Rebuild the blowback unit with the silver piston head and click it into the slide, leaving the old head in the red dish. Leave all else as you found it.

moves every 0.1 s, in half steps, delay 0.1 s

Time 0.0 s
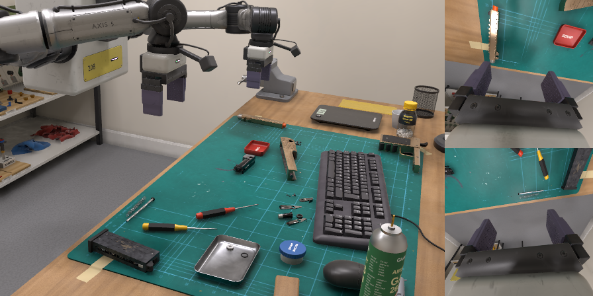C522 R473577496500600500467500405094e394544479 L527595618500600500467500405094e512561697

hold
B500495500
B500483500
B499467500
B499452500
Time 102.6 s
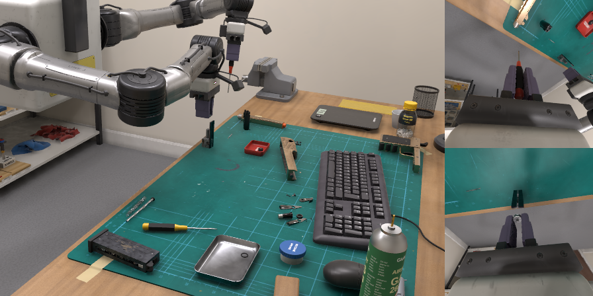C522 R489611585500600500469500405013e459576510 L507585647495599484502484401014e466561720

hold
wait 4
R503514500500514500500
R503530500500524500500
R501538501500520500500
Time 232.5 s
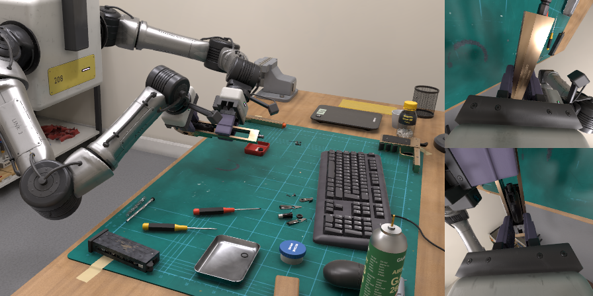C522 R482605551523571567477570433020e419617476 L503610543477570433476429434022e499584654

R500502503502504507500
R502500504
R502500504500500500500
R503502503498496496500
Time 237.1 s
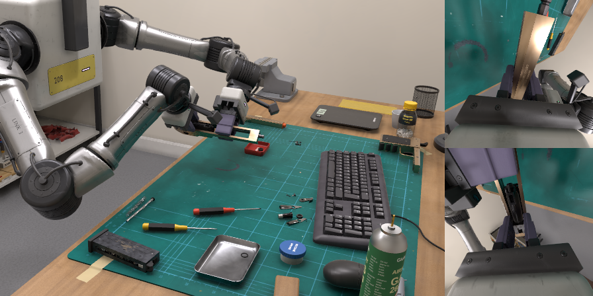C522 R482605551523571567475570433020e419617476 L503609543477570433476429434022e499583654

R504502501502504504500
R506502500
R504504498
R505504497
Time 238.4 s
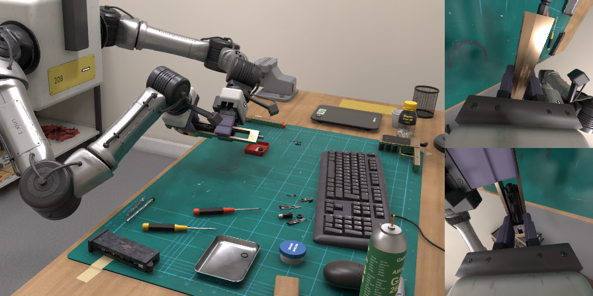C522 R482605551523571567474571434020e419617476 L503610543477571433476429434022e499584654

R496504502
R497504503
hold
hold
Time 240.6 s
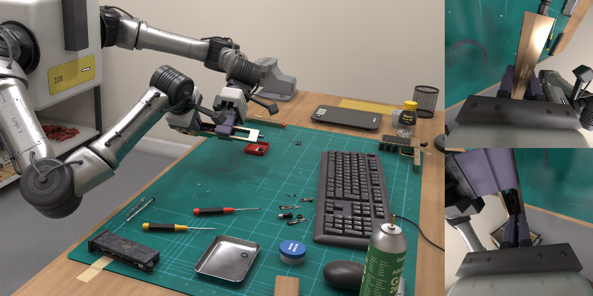C522 R485605548523571566476570433000e419615476 L503609543477570433477429434022e499583654

hold
hold
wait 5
R504500501
R507500504
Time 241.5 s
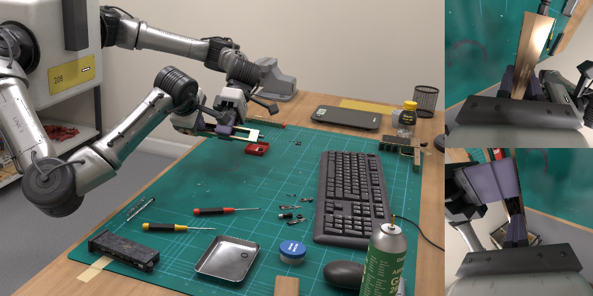C522 R487605548523571566477570433000e420615476 L503609543477570433477429434022e499583654

R507502507
R506508511
R505512512
R505512512500498500500
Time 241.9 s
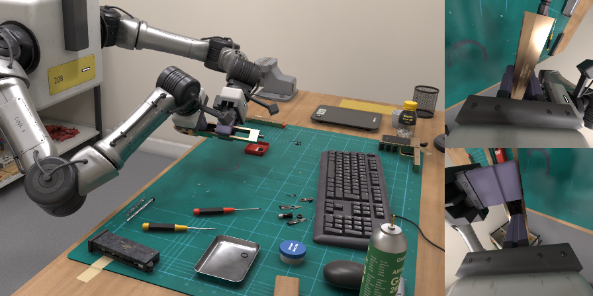C522 R488605549523571566477570433000e421615477 L503609543477570433477429434022e499583654

R499508510
R493504507
R489504506
R488504505
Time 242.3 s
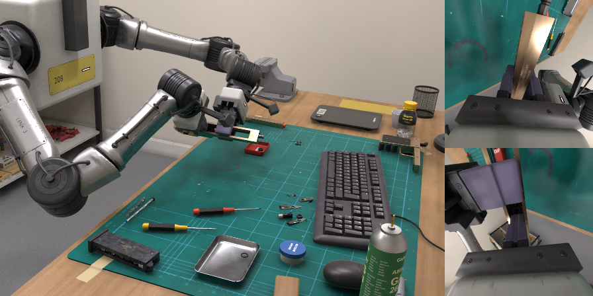C522 R488607551523571567477570433000e421616478 L503610543477570433477429434022e499583654

R489502506500500500500
R490502505
R492502506
R492500503
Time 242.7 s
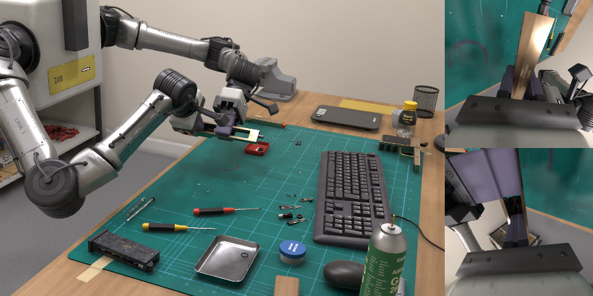C522 R486607552523571566477570433000e420617478 L503610543477570433477429434022e499583654

R490500505
R489502506
R488502508
R486502507
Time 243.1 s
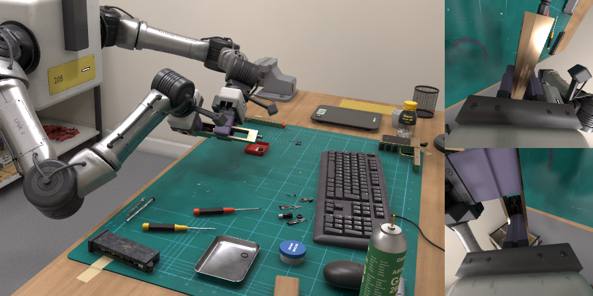C522 R485607552524571566477570433000e420617477 L502610543476570433476429434022e499584654

hold
hold
hold
R497500503
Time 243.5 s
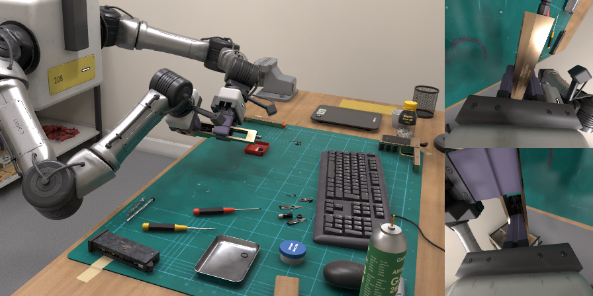C522 R484607552525571566477570433000e419617477 L502610543476570433476429434022e499584654

R503500500
R508498497
R508494494
R502486483
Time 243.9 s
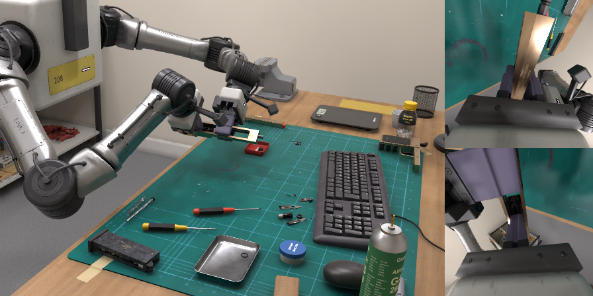C522 R486607552523571566477570433000e420617477 L503610543477570433477429434022e499583654

R494476473500500500540
R488470460
R483466450 L501500501501502499500
R477458432 L515500513506514490500
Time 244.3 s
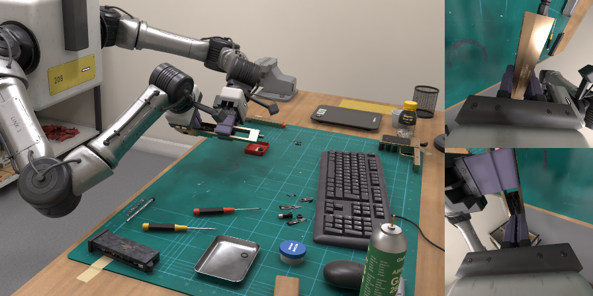C522 R484602545523571566477570433007e419614474 L503609543477570433477429434022e499583654

R474454421 L533502526514528478500
R472452417 L558502543524546460500
R474456424 L577504555532560448500
R479466442 L593510555536570444500
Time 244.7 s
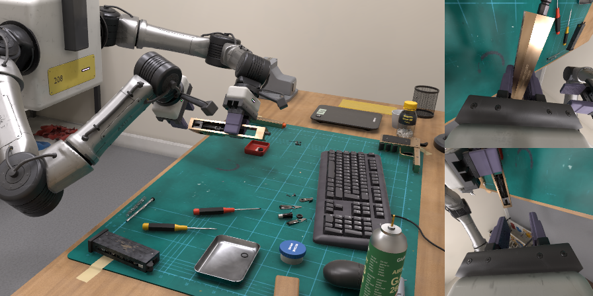C522 R479593530524571566477570433040e412609465 L511610549479582447447445435022e500580653

R488480463 L599520545538574448500
R495490482 L605532523538578457500e501464421
L607540506539576465500e495472394
L596540497538568472500e486480389
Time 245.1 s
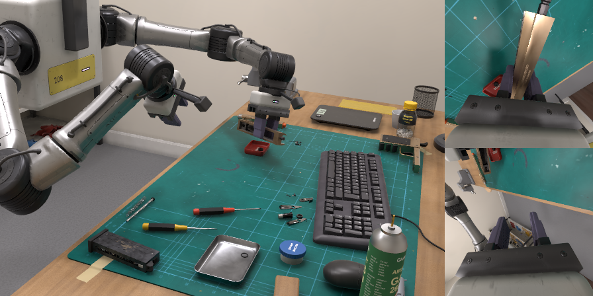C522 R476589523523571567477570433040e408605461 L532615557489597479407482467022e501572643

L579540498532558475500
L552536498520538483500
L527536500509516492500
L511538499
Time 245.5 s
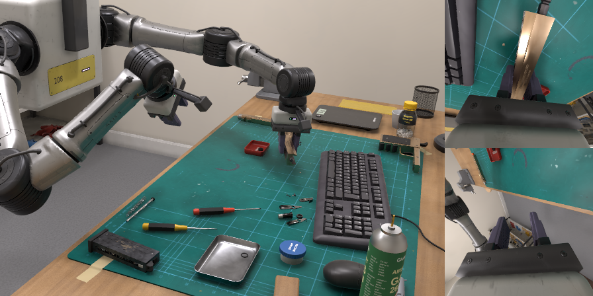C522 R476589523523571566477570433040e408605461 L546623556499600498400499499022e498570623

L506538500
L501534499
L500528500
L500516500
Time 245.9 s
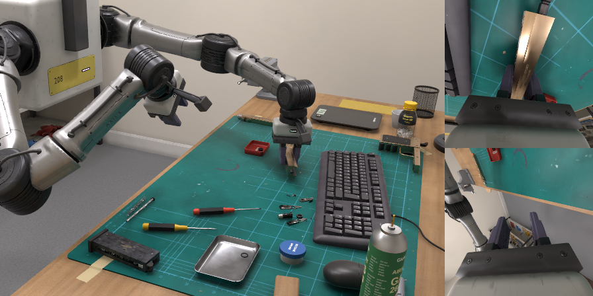C522 R476589523523571566477570433040e408605461 L546631556499600499400499499022e497575621

L501506501
hold
L500498500501500499500
hold
hold
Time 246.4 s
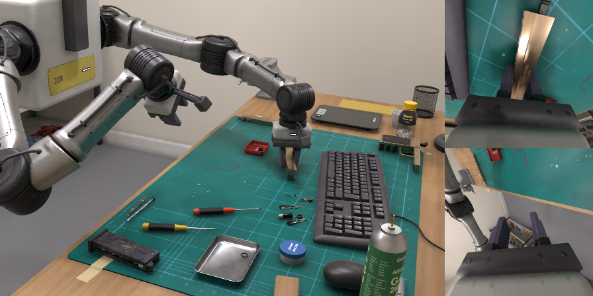C522 R476589523523571566477570433040e408605461 L546633556500600499400500499022e497576621

L501498501
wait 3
L500500500500500500526
hold
hold
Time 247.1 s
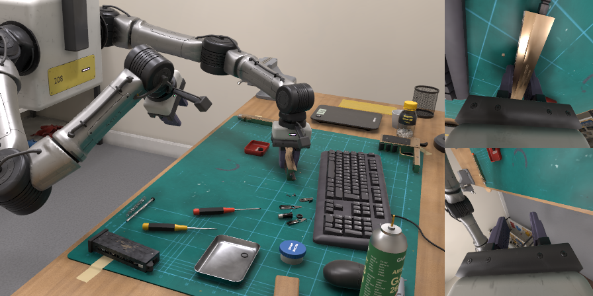C522 R476589523523571566477570433040e408605461 L546633556500600499400500499022e497576621

hold
hold
hold
hold
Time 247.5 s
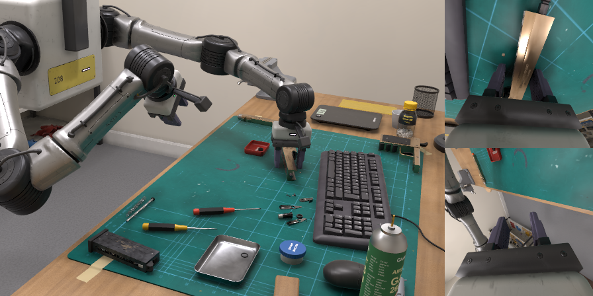C522 R476589523523571566477570433040e408605461 L546633556500600499400500499048e497576621

hold
L500490500
L500474500
L496450502
L488426505
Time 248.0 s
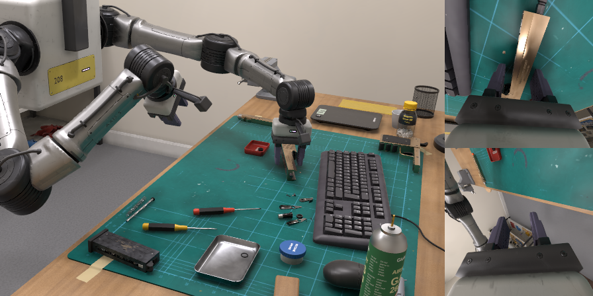C522 R476589523523571566477570433040e408605461 L546629556500600499400500499048e497575621

L471414512e515446540
L450420517
L435430523
L429436526
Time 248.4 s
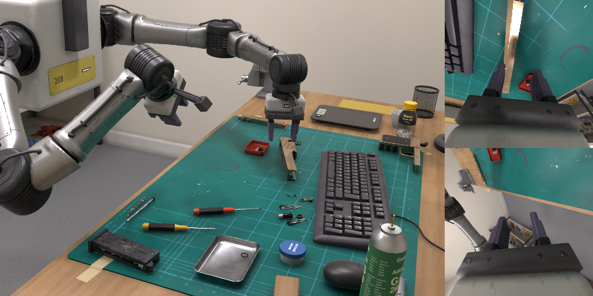C522 R476589523523571566477570433040e408605461 L539613559501600499400501499048e500566629

L440446522
L457460515
L475478507
hold
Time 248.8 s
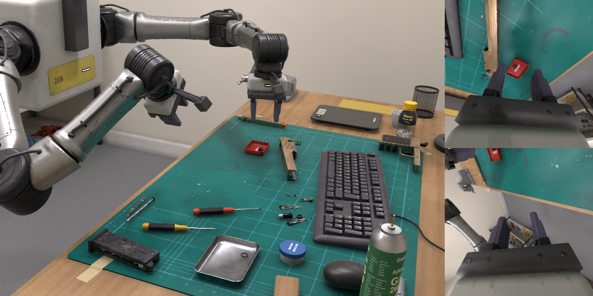C522 R476589523523571566477570433040e408605461 L528603563501600499400501499048e501560640

hold
hold
hold
hold
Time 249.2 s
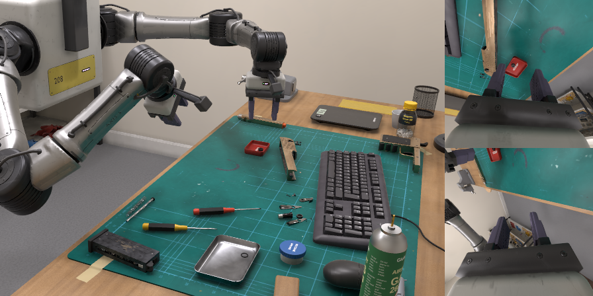C522 R476589523523571566477570433040e408605461 L528603563500600499400500499048e501560640

hold
hold
hold
hold
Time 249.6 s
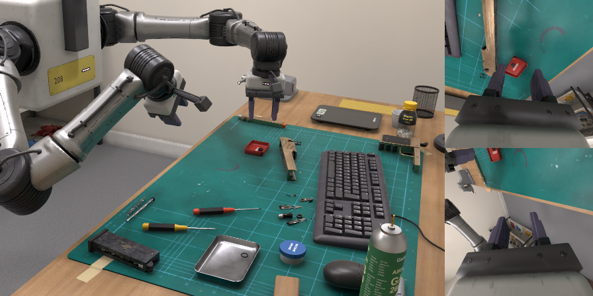C522 R476589523523571566477570433040e408605461 L528603563500600499400500499048e501560640

done
